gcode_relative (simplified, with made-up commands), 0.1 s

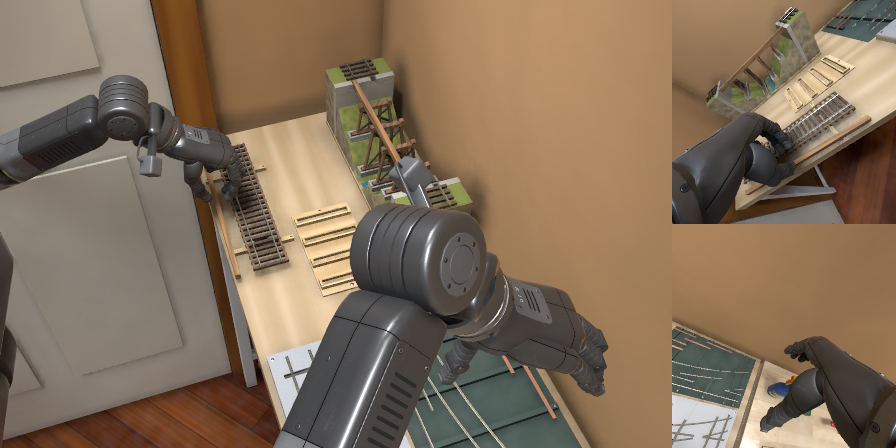R 569 -157 361, 0 0 -100, 100 0 0, 96, tips 15 -12 123, 21 106 124, 4 106 125, -13 107 122, -28 104 102. L 297 383 59, 0 0 -100, -99 -14 0, 17, tips 15 -31 124, 23 -63 125, 6 -63 125, -9 -40 66, -21 -39 59. Base. Camera 365 -481 964, 9 64 -76, 99 -15 -1

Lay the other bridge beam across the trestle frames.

T2 G91 G1 X-0.6 Y0.1 Z-0.7 A0.0 B0.0 C0.0 S17.1
